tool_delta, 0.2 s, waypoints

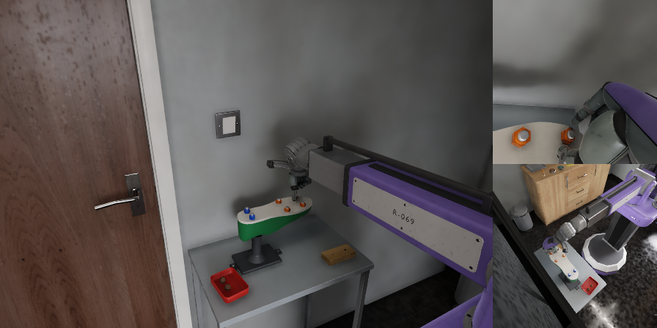R 157 544 962, 1 100 -2, 22 2 98, 15, tips 15 24 122, 15 72 123, 6 36 85, -8 31 77, -18 32 69. Base. Camera 755, -1 41 91, 100 2 0

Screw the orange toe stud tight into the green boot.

R500501499499501442499t500501500i500501500m500500501r500500501l500500502 B500500500
